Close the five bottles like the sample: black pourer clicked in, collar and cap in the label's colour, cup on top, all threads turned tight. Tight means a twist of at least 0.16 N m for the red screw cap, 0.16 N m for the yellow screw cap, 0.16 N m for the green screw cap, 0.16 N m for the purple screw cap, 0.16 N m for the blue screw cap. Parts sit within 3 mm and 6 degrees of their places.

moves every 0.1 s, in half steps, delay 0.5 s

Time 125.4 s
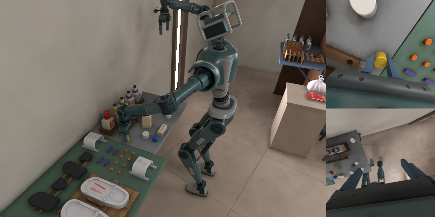C536 R499643689499600500543500590110e572607687 L441753506500600500485500401032e503668476

L465436564500408500500e464490532
L465438564500402500500e461486536
L467440564500400498500
L469444561500402498500
L467442564500400500500
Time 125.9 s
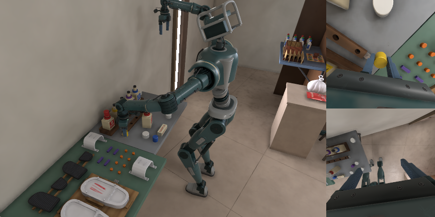C536 R500642689499600500543500590110e572607687 L438741512500600500517500401032e500666478

L465438564500400500500
L463436566500404500500
L462440568500414500500
L465450566500428500500
L474468553500452502500
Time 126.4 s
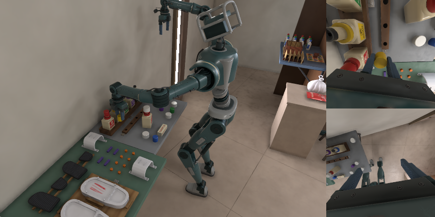C536 R499642689499600500543500590110e572607687 L429725529500600501589500453032e490663489

L483488533500474502500
L490502516
L497508505502498500500
L500510500
L500506498
